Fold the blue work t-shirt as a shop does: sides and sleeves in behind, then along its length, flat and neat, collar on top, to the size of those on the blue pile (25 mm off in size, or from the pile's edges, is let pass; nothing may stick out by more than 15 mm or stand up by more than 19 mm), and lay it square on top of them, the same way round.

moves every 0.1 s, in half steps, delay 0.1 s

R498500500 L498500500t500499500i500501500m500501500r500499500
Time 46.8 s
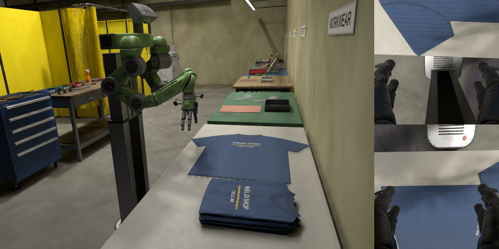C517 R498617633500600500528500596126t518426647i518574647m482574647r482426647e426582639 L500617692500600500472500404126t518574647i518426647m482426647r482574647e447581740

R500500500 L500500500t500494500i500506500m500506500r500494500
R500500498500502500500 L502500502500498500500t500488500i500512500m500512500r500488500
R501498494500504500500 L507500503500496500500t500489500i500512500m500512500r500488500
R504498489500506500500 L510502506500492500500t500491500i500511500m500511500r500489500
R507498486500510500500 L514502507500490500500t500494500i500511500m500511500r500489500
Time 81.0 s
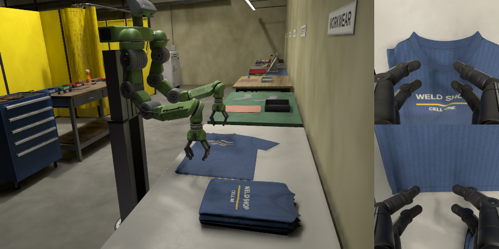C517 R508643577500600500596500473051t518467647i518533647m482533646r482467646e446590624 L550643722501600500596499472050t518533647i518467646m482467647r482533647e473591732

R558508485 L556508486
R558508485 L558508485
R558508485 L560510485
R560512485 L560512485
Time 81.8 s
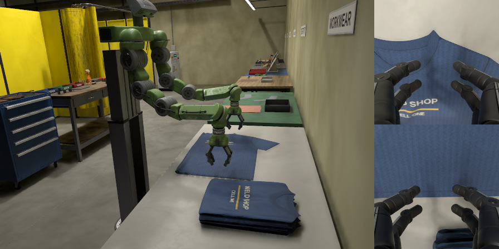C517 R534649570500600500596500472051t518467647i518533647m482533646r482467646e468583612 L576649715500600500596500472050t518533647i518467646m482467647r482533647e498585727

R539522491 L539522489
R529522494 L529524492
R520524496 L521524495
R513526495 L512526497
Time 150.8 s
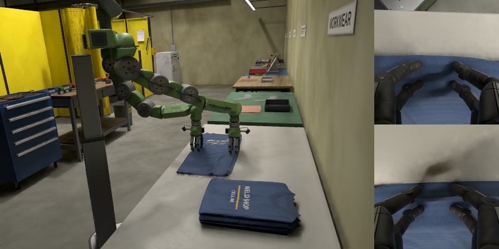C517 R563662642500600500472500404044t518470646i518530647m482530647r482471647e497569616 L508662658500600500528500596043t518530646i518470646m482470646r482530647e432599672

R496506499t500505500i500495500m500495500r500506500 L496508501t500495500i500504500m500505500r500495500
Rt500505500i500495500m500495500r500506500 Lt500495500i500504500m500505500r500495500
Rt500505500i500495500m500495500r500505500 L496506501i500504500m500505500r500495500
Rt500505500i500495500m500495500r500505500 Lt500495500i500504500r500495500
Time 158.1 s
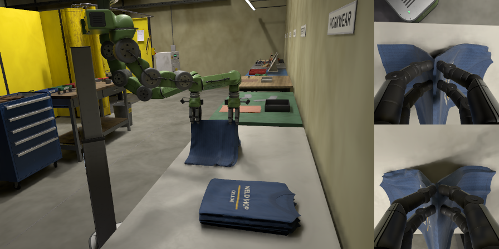C517 R563617641500600500472501404000t518494647i518509648m482512646r482492645e490550614 L507617658500600500528500596002t518506647i518487647m482489646r482507647e433573672

R496454501 L496454501
R496454501 L496456501
R496456499 L496456501
R496456499 L498454500
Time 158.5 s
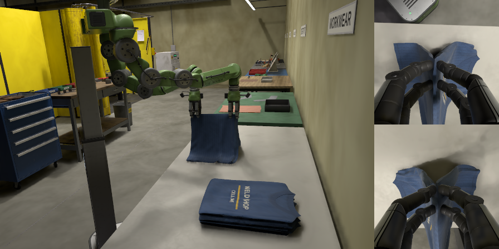C517 R563608641500600500472500404000t518494647i518509648m482512646r482492645e490547614 L508608658500600500528500596002t518506647i518487647m482489646r482507647e435569672

R496456499 L498454500
R496454501 L496456501
R496456501 L496458501502500500500
R496456501502500500500 L496458501
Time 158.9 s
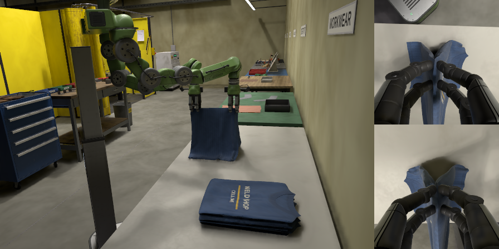C517 R563599641500600500472500404000t518494647i518509648m482512646r482492645e490543614 L508599658500600500528500596002t518506647i518487647m482489646r482507647e436563671

R496458499504500499500 L496458501504500499500
R496460499505500497500 L496460501506500499500
R496462499506500499500 L496462499506500499500
R495462497506500499500 L496464499505500497500
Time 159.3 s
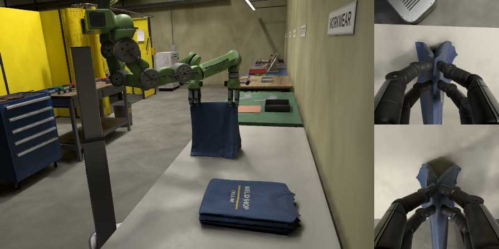C517 R562591641501600503472503404000t518494647i518509648m482512646r482492645e489540613 L508591658501600503528497596002t518506647i518487647m482489646r482507647e436556670

R497464497506500499500 L496466499505500497500
R496466499506500499500 L496468499506500499500
R496468499506500499500 L496468499506500499500
R496472499506500499500 L496470499506500499500
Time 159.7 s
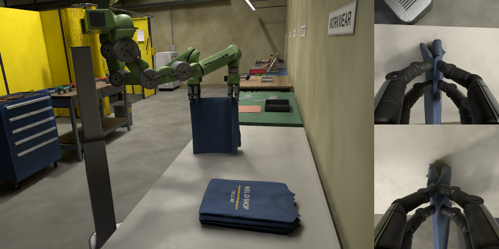C517 R562583641502600507472508404000t518494647i518509648m482512645r482492646e489538612 L507584657502600507528492596002t518506647i518487646m482489646r482507647e436550669

R496472499506500499500 L496472499505500497500
R496474499506500499500 L496474499505500497500
R496476499506500499500 L496476499506500499500
R496478499 L496478501506500499500
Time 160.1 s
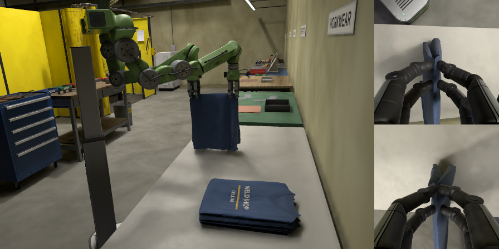C517 R562578641503599512472512405000t518494647i518509648m482512645r482492646e489536610 L507578657504599511528488595002t519506647i518487646m482489646r482507647e435545668

R496480501504500499500 L496482501506500499500
R496482501503500497500 L496486501
R496486501503500497500 L496486501503500497500
R496488501504500499500i500462475 L496488501
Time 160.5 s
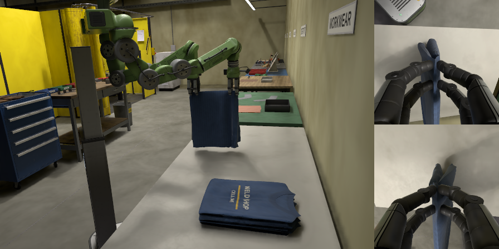C517 R562574640505599515472515405000t518494647i518509648m482512645r482492646e489535609 L507575657504599515528484595002t519506647i518487646m482489646r482507647e435541667

R496490501 L496490499502500500500
R496492499
L498494500
R496496501
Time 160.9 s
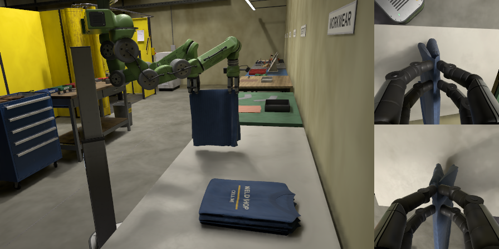C517 R562573640505599516472517406000t518494647i518509648m482512645r482492646e489535609 L507573657505599516528483594002t519506647i518487646m482489646r482507647e435540667

hold
hold
hold
hold
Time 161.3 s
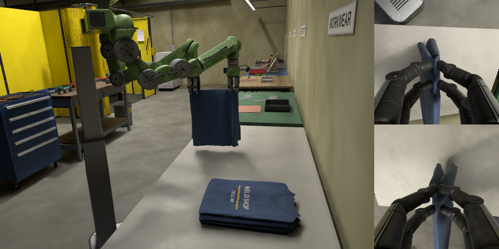C517 R562572640505599516472517406000t518494647i518509648m482512645r482492646e489535609 L507573657505599516528483594002t519506647i518487646m482489646r482507647e435539667

L494498501
hold
hold
hold
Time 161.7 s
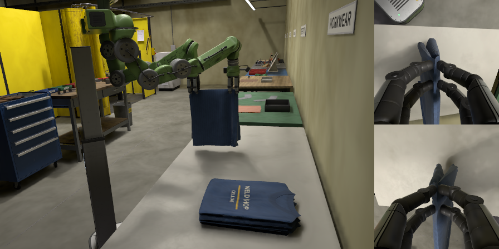C517 R562572640505599516472517406000t518494647i518509648m482512645r482492646e489535609 L507573657505599516528483594002t519506647i518487646m482489646r482507647e435540667

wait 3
R496498501502500500500
L494496501502500500500
R495496497502502498500 L497494503503502497500e500492500
R495492495503504497500 L497492505503504497500e498488500
R494490493504504499500 L497492505504506499500
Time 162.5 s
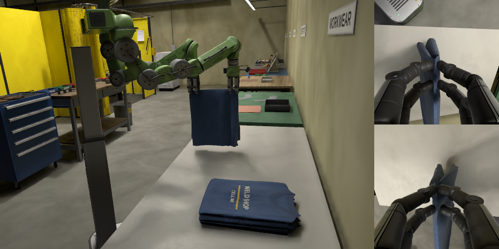C517 R562572640505598517471518406000t518494647i518509648m482512645r482492646e488535608 L507572657505598518528481594002t519506647i518488646m482489646r482507647e434539667

R494492493504506499500 L497492507504506499500
R496492491506508499500 L502490508505508497500
R495488489508510498500 L502488508505510497500
R494486489507512496500 L502488508507512496500
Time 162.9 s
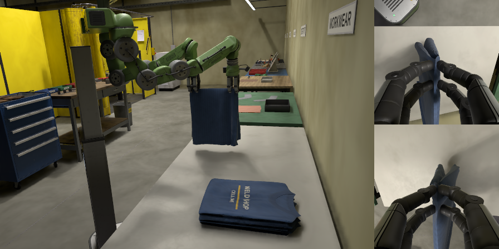C517 R562571639507598520467522408000t518494647i518509648m482511645r482492646e487537607 L508571658507598520532478592002t519506647i518488646m482489646r482507647e434537666

R491486488507512496500 L502486510507512496500
R491486486507512496500 L503486512509514496500i500534480
R493484485507514496500 L503486512509514496500
R493486485507516496500 L505486511509516496500
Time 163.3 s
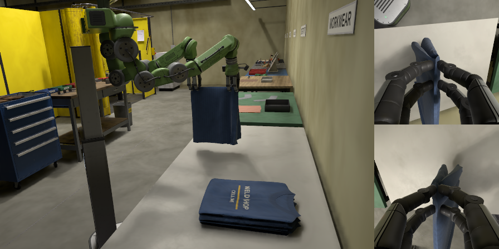C517 R562568636512596525460528413000t518494647i518509647m482511645r482492646e485539604 L509568660512596525540473587002t519506647i518488646m482489646r482507647e433537666

R492486483509516496500 L507486513509516494500
R492486481509516496500 L509486512509516494500
R490486484509518496500 L509486512509516494500
R490486484509518494500 L509486512509518494500
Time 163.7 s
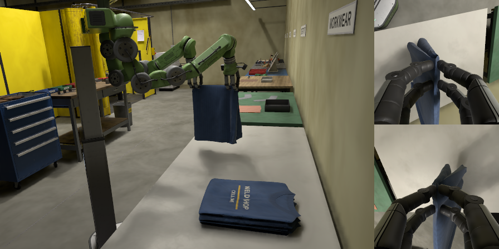C517 R561566632518594529451534420000t518494647i518509647m482511645r482491646e482543601 L512566663518594529549466580002t519506647i518488646m482489646r482507647e432538666

R490488484509518494500 L509488512509518494500
R488488484509518494500 L509488512509518494500
R488488484509518494500 L511488512508518492500
R490488484507516494500 L513490512508518492500
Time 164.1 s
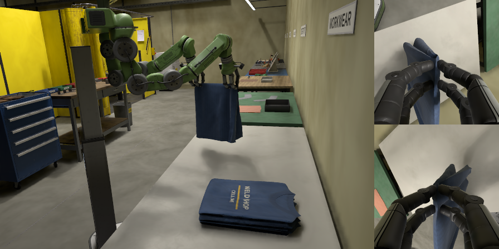C517 R560563629526591532443542429000t518494647i518509647m482511645r482491646e478548598 L515563665526591532557459571002t519506647i518488646m482489646r482507647e432539666

R491490486507516494500 L511490512508516492500
R489490488507516494500 L510490510507516492500
R489492488505516495500 L510490508507516492500
R490492490505514493500 L510492508505514495500
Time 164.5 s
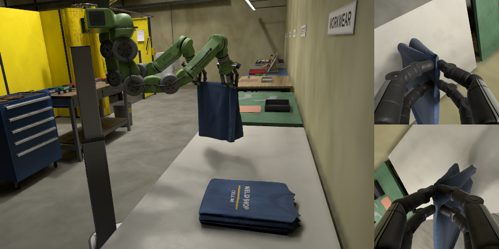C517 R558562625534588534437548439000t518494647i518509647m482511645r482491646e475552596 L518561667534588534563452561002t520507647i518488646m482489646r482507647e431542667

R490492490505512495500 L510494508505512495500
R492494492505510495500 L510494506503512495500
R492494493503510495500 L508494507503510495500
R493496495502508498500 L505494505503508495500
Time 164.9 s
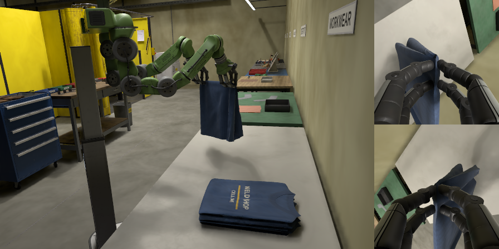C517 R557560623541585533434553447000t518494647i518509647m482511645r482491646e472555595 L521560668541585533566448554002t520507647i518488646m482489646r482507647e430543668

R493494497502506498500 L501496504503506497500
R495496497502506498500 L499498504502506498500
R496498499 L498498502
L498498502
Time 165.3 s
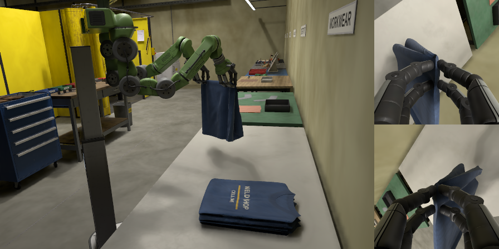C517 R557560622544584532432555451000t518494647i518509647m482511645r482492646e470557595 L523560669544584532568445549002t520507647i518488646m482489646r482507647e430544668

hold
hold
hold
B500499498
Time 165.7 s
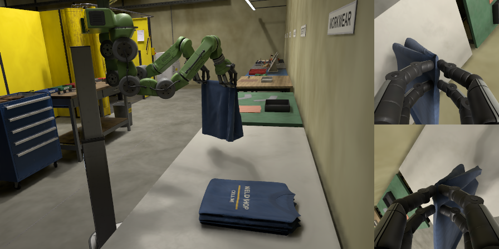C517 R557560622544584532432555451000t518494647i518509647m482511645r482492646e470557595 L523560669544584532568445549002t520507647i518488646m482489646r482507647e430545668

B498495490
B496489478
B493483465
B491477453
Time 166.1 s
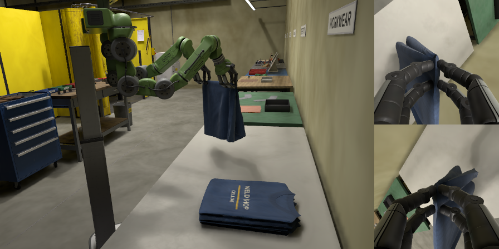C517 R556560613546584529430554453000t518494647i518509647m482511645r482492646e469557590 L525560662546584530570446546002t520507647i518488646m482489646r482507647e431545665

B488471443
B486467435
R497498495502500500500 B484465429
B483463424
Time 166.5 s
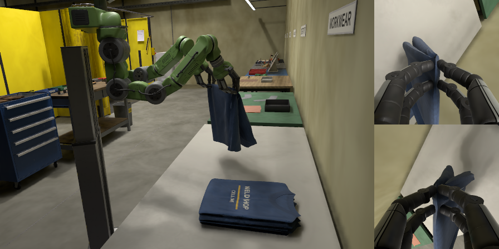C517 R551560570550584522423555467000t518494647i518509647m482511645r482492646e462557566 L528560623550584522577445533002t520507647i518488646m482489646r482507647e436545645

B483462421
B483462421
B483462423
B484464427
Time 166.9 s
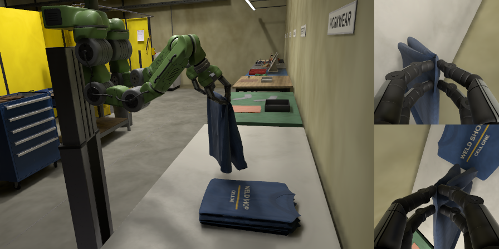C517 R532560517554584510418555485000t517494647i518509647m482511645r482492646e445557534 L522560574554584510582445515002t520506647i518488646m482489646r482507647e438545617

B486467433
B488471441
R498496509 B490476450
B492481462
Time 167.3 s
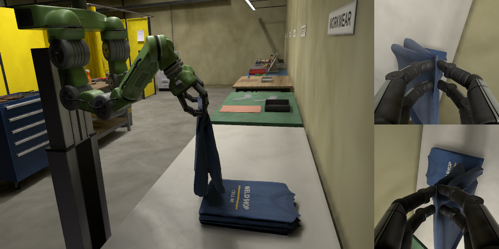C517 R508560476555583500417555501000t517494647i518509647m482511645r482492646e425557509 L509560534555584500584445499002t520506647i518488646m482489646r482507647e434545592

B495487474
B498493486
B501495496
B504487500
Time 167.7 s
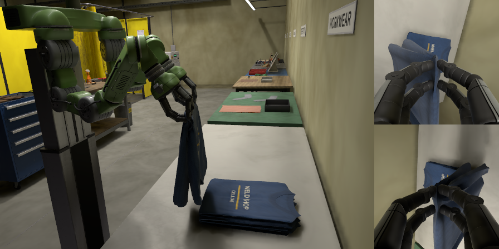C517 R497560464555583496417555507000t517494647i518509647m482511645r482492646e415557500 L502559522555584496583445493002t520506647i518488646m482489646r482507647e431545582

B508474501
B512462500
B514454500
L491500479 B514452500
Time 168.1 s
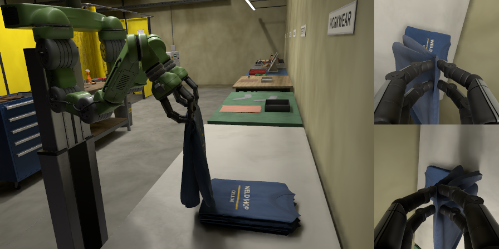C517 R499559454555584495417555506000t517494647i518509647m482511645r482492646e415557490 L504559512554584495584445494002t520506647i518488646m482489646r482507647e432545571

B513455500
B512463500
B508475500
B504489500
